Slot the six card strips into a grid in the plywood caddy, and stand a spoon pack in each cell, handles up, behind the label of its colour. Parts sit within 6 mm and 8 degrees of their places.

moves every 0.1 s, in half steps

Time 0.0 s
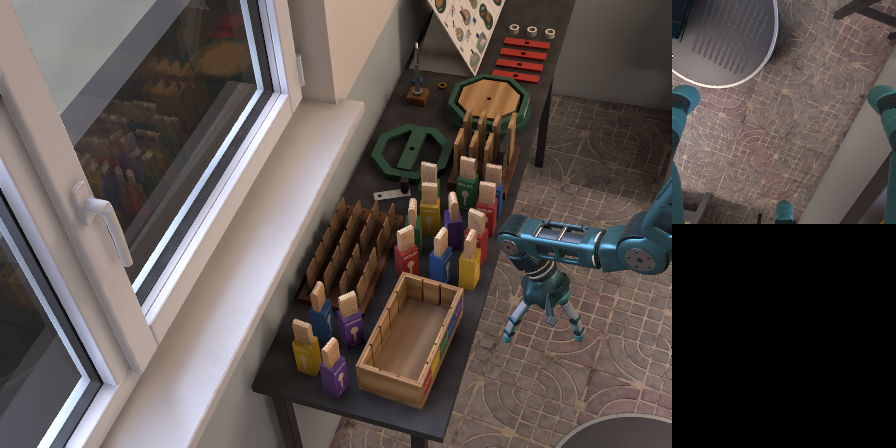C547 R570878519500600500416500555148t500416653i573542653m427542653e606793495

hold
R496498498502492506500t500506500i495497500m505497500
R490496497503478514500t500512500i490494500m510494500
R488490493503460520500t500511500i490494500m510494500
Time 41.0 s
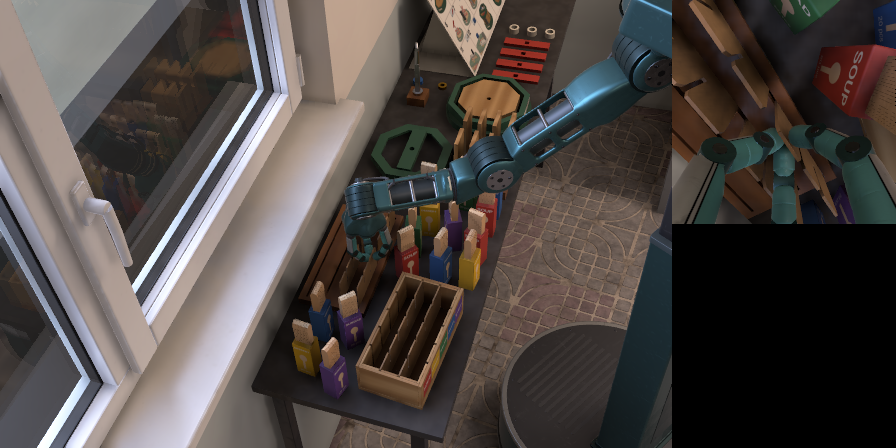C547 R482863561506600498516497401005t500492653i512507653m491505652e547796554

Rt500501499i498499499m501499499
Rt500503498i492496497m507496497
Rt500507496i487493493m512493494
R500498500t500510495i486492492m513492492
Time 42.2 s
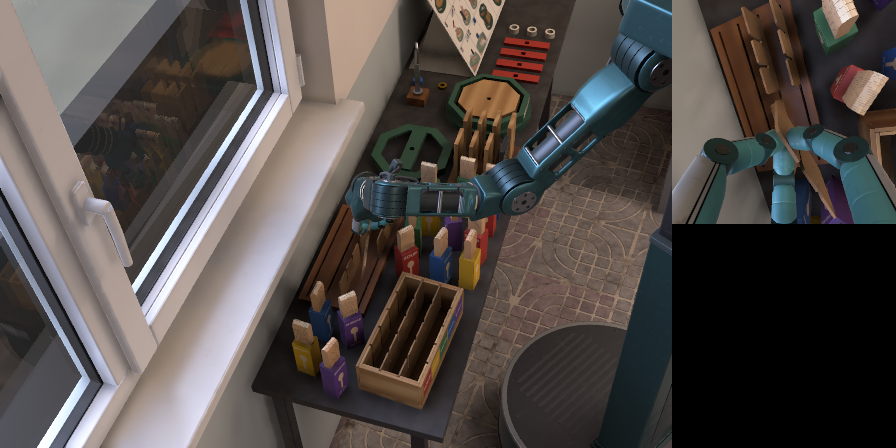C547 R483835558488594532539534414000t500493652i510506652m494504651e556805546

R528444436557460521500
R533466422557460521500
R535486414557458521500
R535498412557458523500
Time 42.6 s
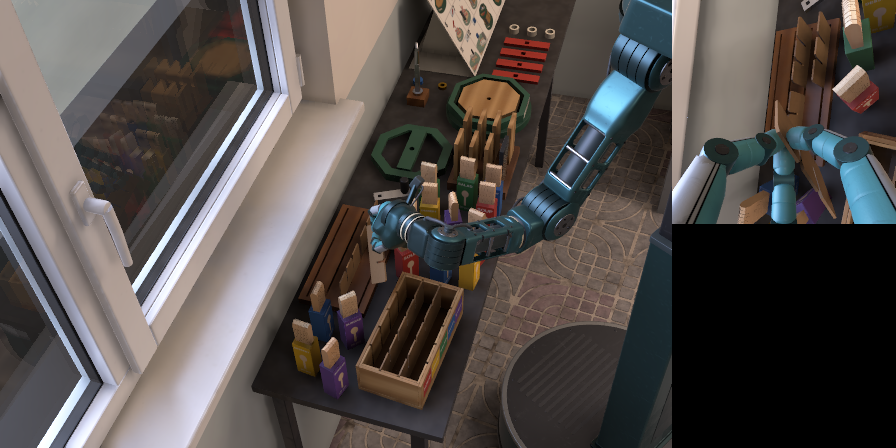C547 R489828543461572558551569448000t500493652i510506652m494504651e572814537

R535506414557458523500
R535508414557460523500
R535506412555460521500
R537506410555460521500t500510494i487492492
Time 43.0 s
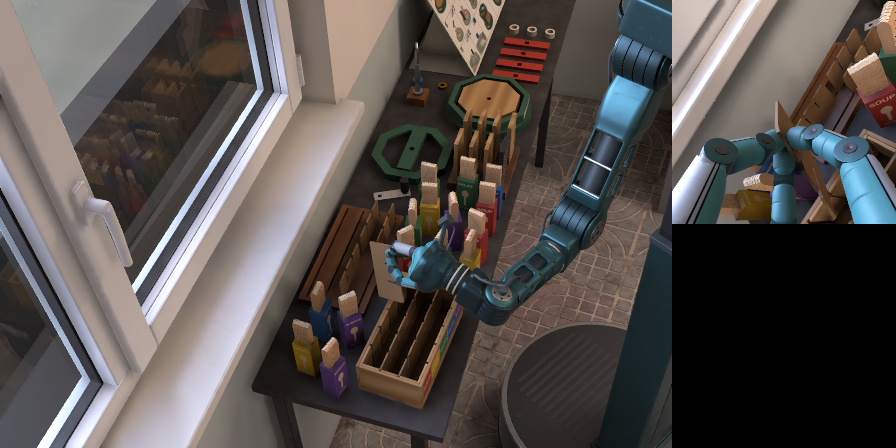C547 R496828525434538565546589495000t500493652i510506652m494504651e586820534

R540508406555460521500
R540508402551462521500
R540510402545466519500t500509495
R535514412537472514500
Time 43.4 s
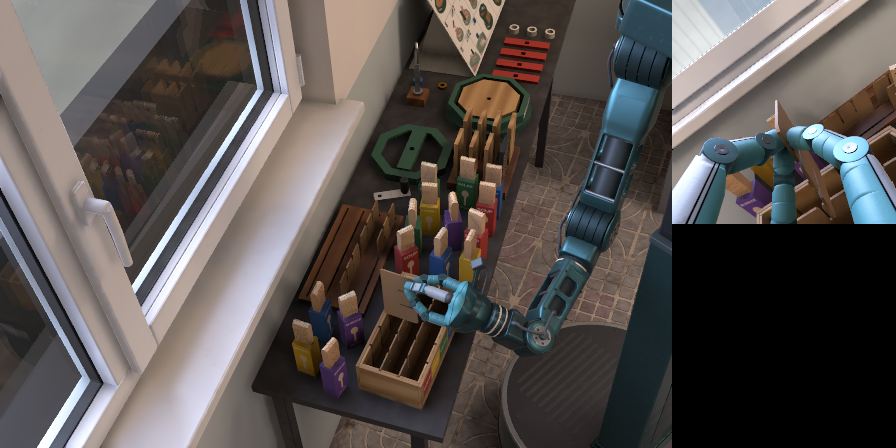C547 R504829504415505553529589537000t500493652i510506652m494504651e593822533

R524518439522482507500
R510520469508492502500
R503514488
R500504498500500500500
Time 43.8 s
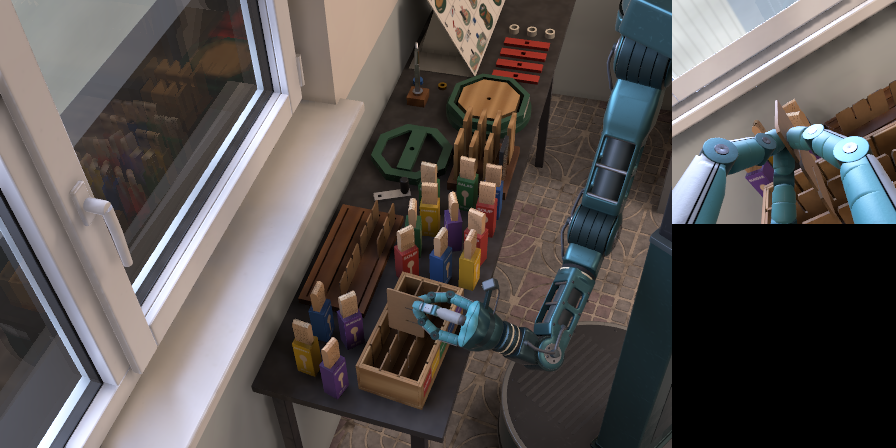C547 R506832498412500548524587544000t500493652i510506652m494504651e593820529

hold
hold
hold
hold
Re500506502
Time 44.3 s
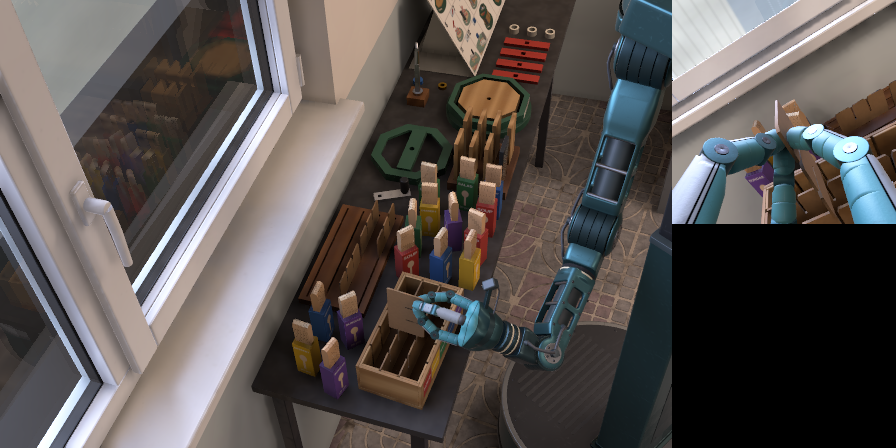C547 R506832498413500548524586544000t500493652i510506652m494504651e593820529

R500498500e504518506
Re505532510
Re507540512
R500500500e507542510
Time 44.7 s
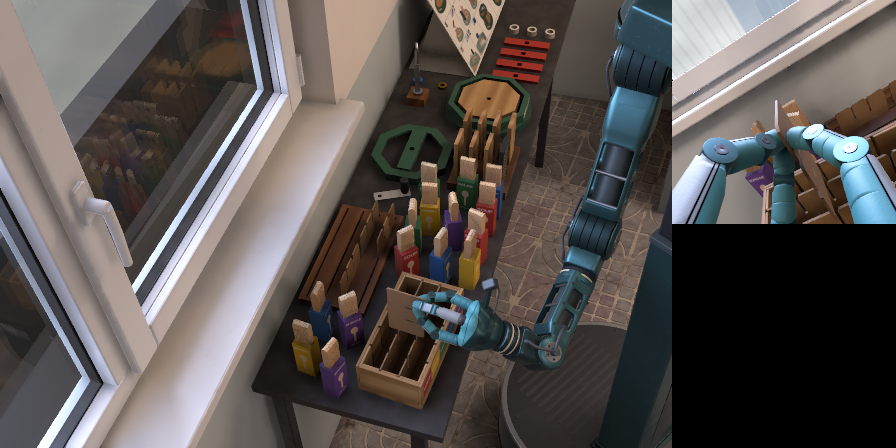C547 R506832498413500549525586544000t500493652i510506652m494504651e594826530

Re506540508
R500500500e504530506
Re502518504
hold
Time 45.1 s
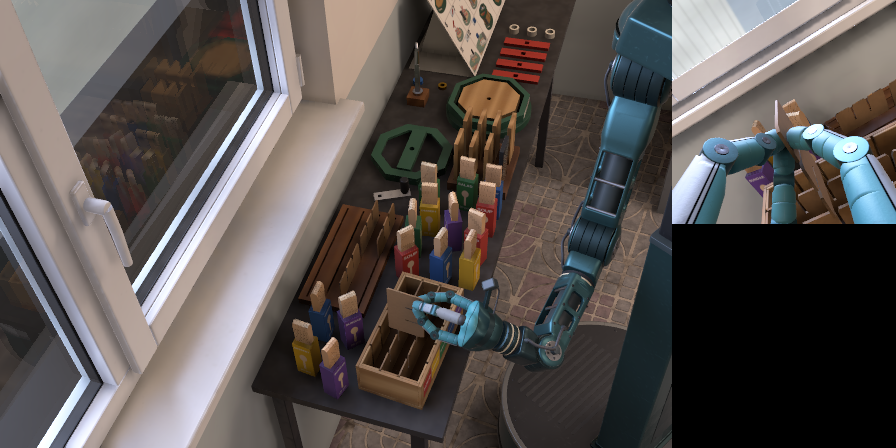C547 R506832498413500549524587544000t500493652i510506652m494504651e595832532

hold
hold
R500504500
R500508500502498500500
R500512500
